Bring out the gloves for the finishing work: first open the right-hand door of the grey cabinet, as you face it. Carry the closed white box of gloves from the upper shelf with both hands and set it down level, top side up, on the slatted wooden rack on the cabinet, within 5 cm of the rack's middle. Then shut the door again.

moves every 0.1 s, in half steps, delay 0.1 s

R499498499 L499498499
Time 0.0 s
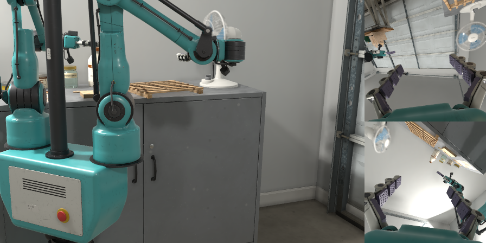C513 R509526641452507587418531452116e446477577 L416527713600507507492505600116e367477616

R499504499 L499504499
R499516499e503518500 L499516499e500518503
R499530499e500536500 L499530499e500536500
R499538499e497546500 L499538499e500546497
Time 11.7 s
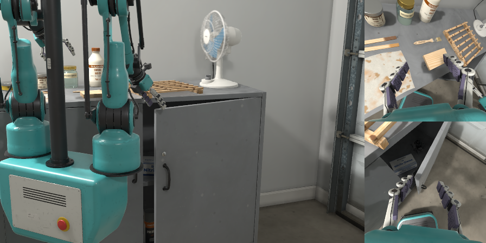C513 R471587700541573554579503438068e449485582 L364543728527572564590457511092e375489584

R527556557 L467502507514516540500
R533558551 L469502508514516540500
R532552541 L469500505511514540500
R529542530 L472500505511514537497
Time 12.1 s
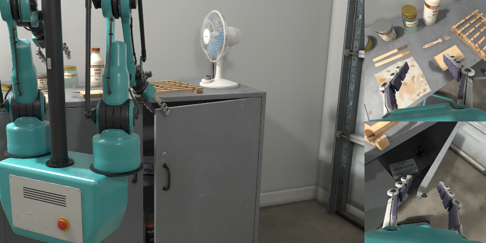C513 R475597711541570558581500442071e449488600 L358544730515572568598480499092e375490583

R525524506500498500500 L477500503508512531500
R526508481500496500500 L486500500505510523500
R535498452500494500500 L510500490503506514500
R546496436500492500500 L540504478501506507500
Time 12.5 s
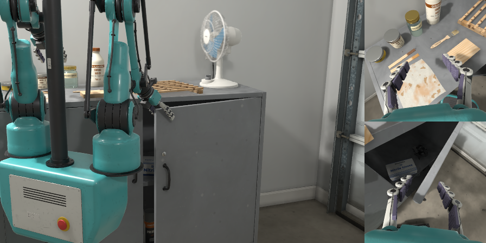C513 R480602711541571558582500443071e451488603 L355545731508571570600498491089e374490582

R560498422500488500500 L575510466499508501500
R573498412500486500500 L601516458497510500497
R582498406500486500500 L617522454497512500500
R589496405500486500500 L622526454497514500496
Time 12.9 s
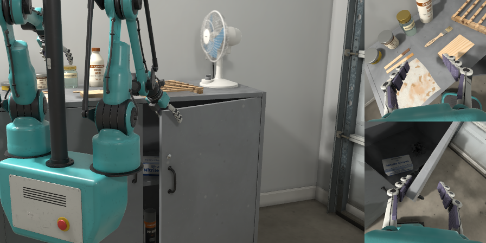C513 R491602698536571561586500449071e453486592 L368547725509572569599500486089e369493574

R595496408500484500500 L622532456496514499500
R599496412500484500500 L622536459496514499500
R602498418499484499500 L621540463496514499500
R603498422500486497500 L621544466497514500497
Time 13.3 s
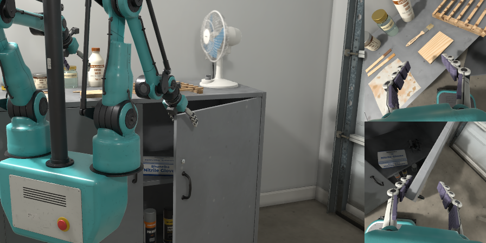C513 R508602682529571564591501458071e455485585 L390554718515573567598500479085e358495572

R606498425500486497500 L618548469497514500500
R610496429499486499500 L618552472499514499500
R613496435499484499500 L618556475499514499500
R614498439499484499500 L616560479499514499497
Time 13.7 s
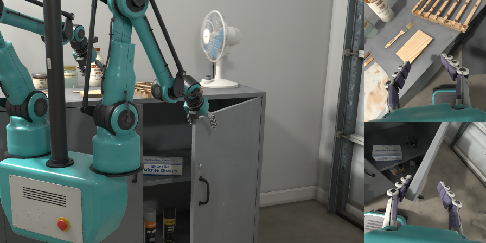C513 R527602669523571567594501467071e461486586 L411563713519574565596500471082e350492581

R618498444499484499500 L613564482497514500500
R620498448499484499500 L612568486497514500500
R622498454499486499500 L609572489499514499500
R622498459500486500500 L605574493499514499497
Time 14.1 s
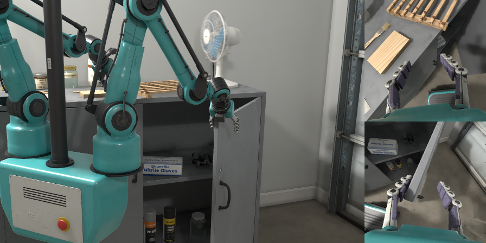C513 R548602659516571569597500477071e475489587 L431575710524574563593501464079e356486599

R624498464500486500500 L602578496499514499500
R625498468500484500500 L600580500499514499500
R626498472500484497500 L599584504499514499500
R626498478500484497500 L596586507500514500497
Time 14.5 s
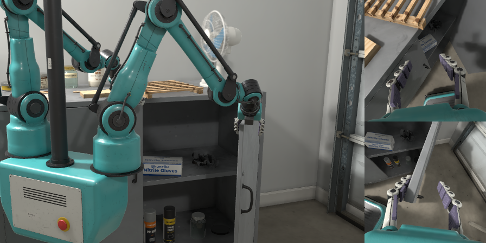C513 R570602653509571570599501487071e491496587 L450589710529574561590500456076e373485617

R626496483501486499500 L593588510500512500500
R626496489500486500500 L590588513500512500500
R625496493500486500500 L587590515500512500500
R620496497500486497500 L585592518500512500500
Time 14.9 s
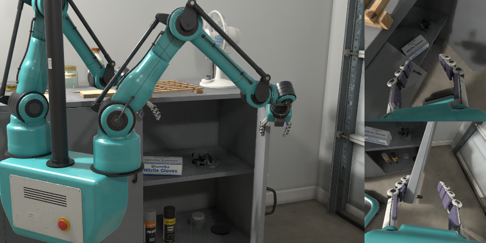C513 R593602650502571571600501496071e506506588 L467606712534573559586501450073e394491633

R606496503501488499500 L583596520499512499500
R590496504501490499500 L579596521500512497497
R569496505501492499500 L576594524500512497500
R551494504 L569588522501510499500
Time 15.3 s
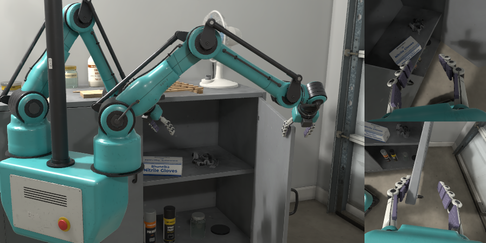C513 R612602650496571570600501505071e519520589 L482623716539573557583500444071e412504645

R528494503501498499500 L555574519500508500500
L539554515500506500500
L521530507
L508510503
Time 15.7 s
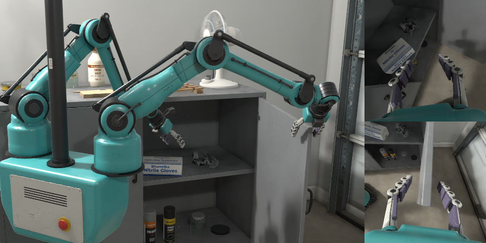C513 R617602651495571571600501507071e521523589 L492636720541572556580501440070e421514651

R499496499
hold
hold
hold
hold
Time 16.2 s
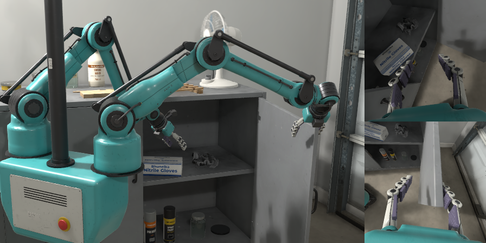C513 R617602651495570571600500506071e521523589 L493637720542572555580500440070e421515652

R496494501 L496492499
hold
hold
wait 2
R499474493 L491506520500494500497
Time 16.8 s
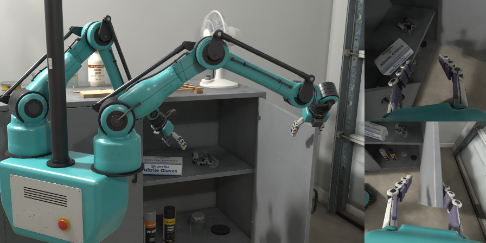C513 R617602651495570571600500506071e521523589 L492637720542572555580500440070e421514651

R500448486 L482518542500488500494
R500416477 L474532570500480500500
R495398472499500499490 L468540590500474500497
R465406464 L462546604501470499500
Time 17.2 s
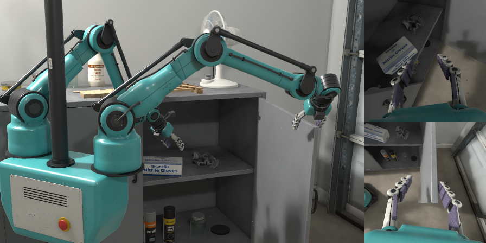C513 R618591648495571571600500506071e518519587 L489642730536572559585500448061e422520657

R431430464500498500480 L460548608501468499496
R400470475500496497500 L457550608503466500500
R386504494500492494487 L459550610503466500497
R391534525499486487500 L459552610503466500500
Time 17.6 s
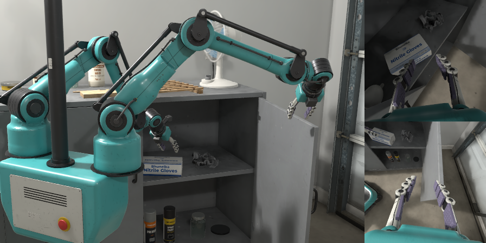C513 R603583644496571570600498508045e506505585 L482651750523572566594500466054e423531666

R405552551497480483500 L459552610504466499497
R428558564497478483500 L459550607504466499500
R447554563496480484497 L463544600504468499500
R461542552497484489500 L469534580504474499500
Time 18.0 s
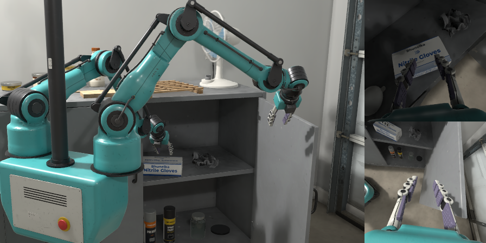C513 R589593653495573569597488519042e501502588 L475661769510570570599500486051e424545674

R471530539499488490500 L477524559504482499500
R483516522 L485512534
L494504514503496500500
L499498501503498500497
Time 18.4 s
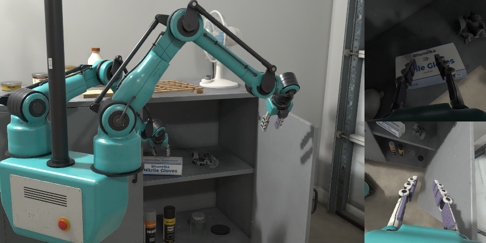C513 R586598659495573568596484524042e501502591 L472665777505569572600500494051e423552677

hold
L499496499500500500500
hold
hold
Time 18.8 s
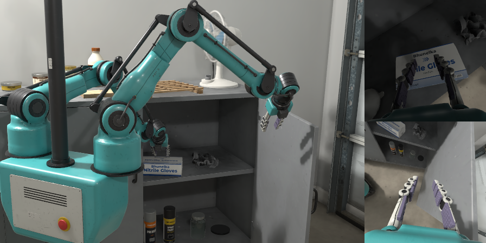C513 R586598659494573568596484525042e501502591 L472665777504569573600500494048e423552677

hold
R487510515499494496497 L497514500
R475526535499490490494 L497530503
R461548560499482484500 L496542504
R449562577499478482494 L497538503
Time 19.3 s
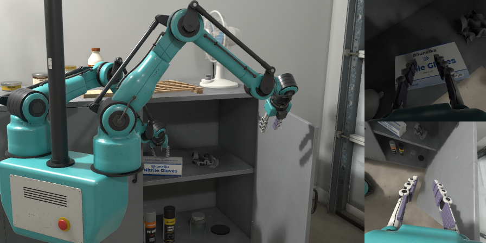C513 R583601663494574567594481528036e501503594 L472668777504569573600500494048e424556678

R442570587499474479500 L506524494
R441574591499474476496 L517516486500502500500
R441576594499472476500 L537514472
R441576594499472476496 L556514460496504499500
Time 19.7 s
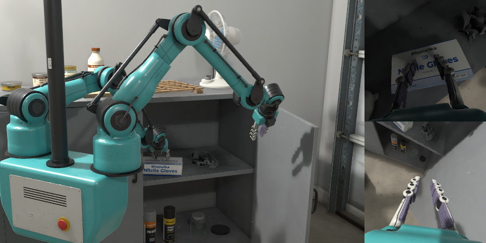C513 R574614678494575566585469542028e503508603 L473671777504567574600500494050e425558677

R441576594499472476500 L563514456494504500500
R441576594500474477496 L566514453494504500500
R441576594500472477500 L563514456
R441576594502472476497 L561514457497504500500
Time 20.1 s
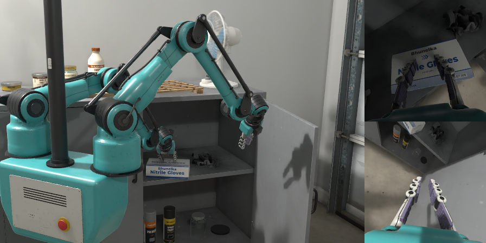C513 R564628694494576565572458556020e505515614 L484671769506568573600500491049e431559672

R441576594502472476500 L553514463
R442576593502472476496 L544510468496504499500
R442576593502472476500 L529496481
R441574594502472476496 L510480493494500497503
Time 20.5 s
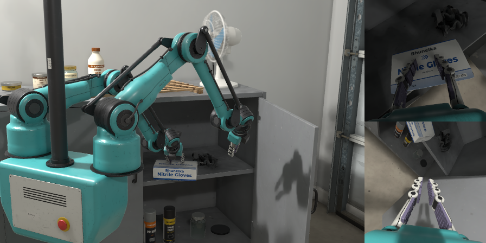C513 R553643711494576565554448566013e505526627 L493671763508567574599500489049e434560669

R439574593505472476500 L489466506494492491500
R438572591505472476500 L469458511495484486508
R439572590505472476500 L453468518495476480500
R441574591505472476492 L446484522495472477504
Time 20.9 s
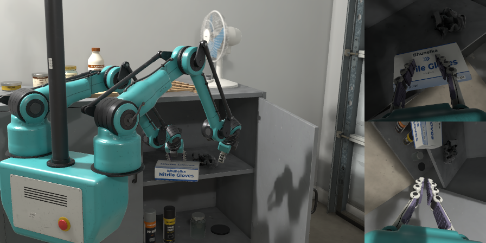C513 R543657728493575565534440573009e503538638 L491666763507569572600495495056e432553670

R442572590506472477500 L445494523493470476500
R446568586506474477500 L445496523495468474504
R454554570504478482500 L445496523495468474500
R465540550504484485500 L445496523495468474504
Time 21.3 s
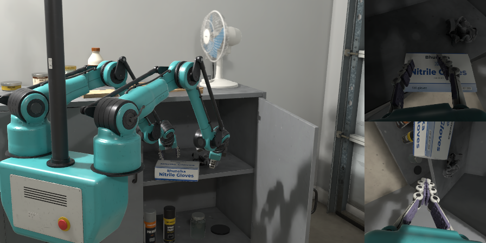C513 R533670744493574566513435575000e498553647 L481665768504571570597480514064e428551673

R480520528 L445496523493470476500
R490506513501496496500 L450496521495472477500
R497498503 L457496516496476482500
L467496512497482486500
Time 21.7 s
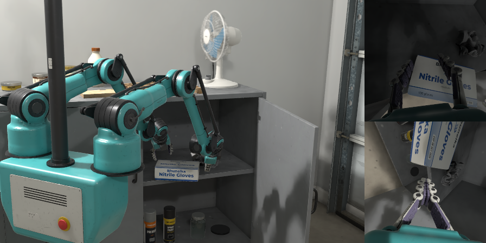C513 R530674749493574567505433574000e497557649 L472665772502573568589467532068e424549676

L480496508497490491500
hold
L497496500
hold
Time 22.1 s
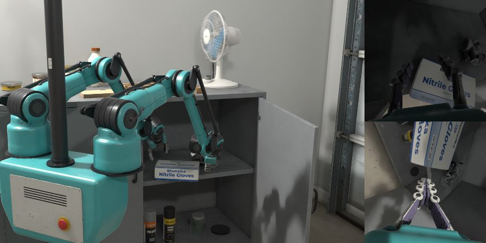C513 R530674749493574567505433574000e497557649 L469665773502574567585463538068e422548677

hold
R487506507503498503500 L503520497503502500500
R474516514504498504500 L510540496504504501500
R462518518504498504500 L517550495504506501500
R459514515 L523544495
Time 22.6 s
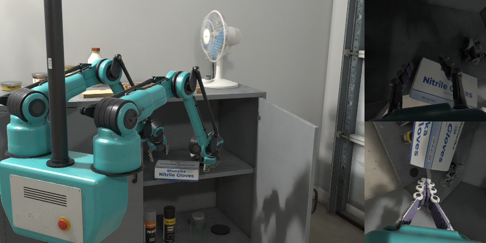C513 R527677751491573568506432573000e496560651 L470670773502573569586463536068e424554677

R465504509 L523526495
R473500504 L521510496
R482498501 L514500497
R482496501 L513498496
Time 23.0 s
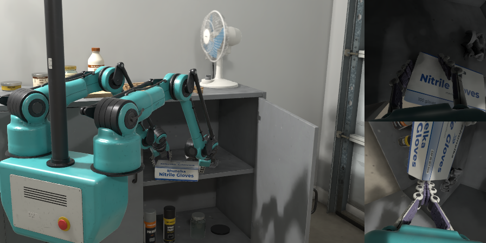C513 R523678752491572569506432573000e494560652 L473674772503572569586464535070e426558677

R484492501 L513494496501500499500
R486488500 L511488494
R487478498 L511478492
R487468496 L511470489
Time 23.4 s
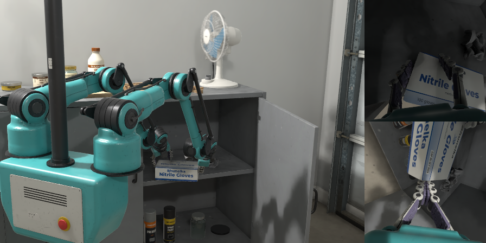C513 R522678752492573568506432573000e494558652 L474674772503572569587464534071e426557676

R490466496 L510468487
R489470497 L511470489
R489478500 L511478492
L510486493
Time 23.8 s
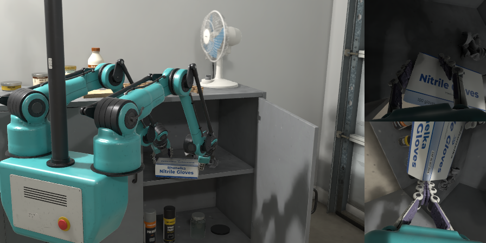C513 R523673751492573568506432573000e494554651 L474669771503572570587464534071e426553676

hold
hold
R487478493 L509478486
R489462483 L510462476
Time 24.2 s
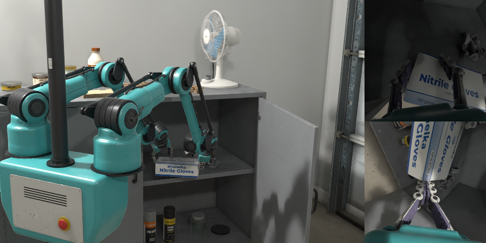C513 R523672750492573568506432573000e494553651 L474668771502572570587464534071e426552675

R489440472 L510442462
R491426462501496504500 L512426452
R492410452 L511410442
R492396443501494504500 L514396434499496496500
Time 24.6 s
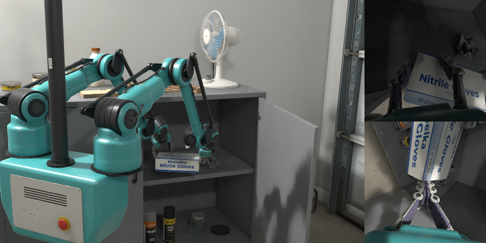C513 R523661744491573568506432573000e494541646 L475657764502572570587464534071e425541671

R495388438 L514388428
R495384435 L517384425500496497500
R498384435501496501500 L518382424500496497500
R500384434501494501500 L519382422
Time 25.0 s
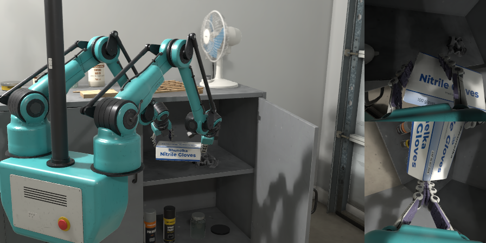C513 R525642733491573568505432573000e492523636 L476638752501572569586464536071e422523661

R501382435 L521382424
R501382435 L522384425
R502382436501496504500 L524382427500496497500
R504382438 L525382428
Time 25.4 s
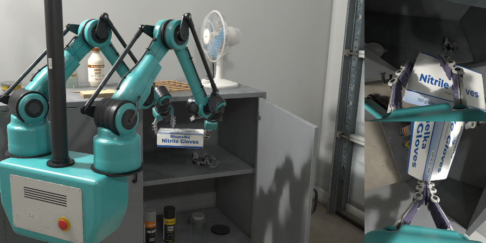C513 R528622721490573568503432573000e488508622 L478619740500572569586464537071e416509649

R504380441 L525380431
R504376443503496503500 L525378437
R504374449 L523374441501498496500
R502372453 L523372447
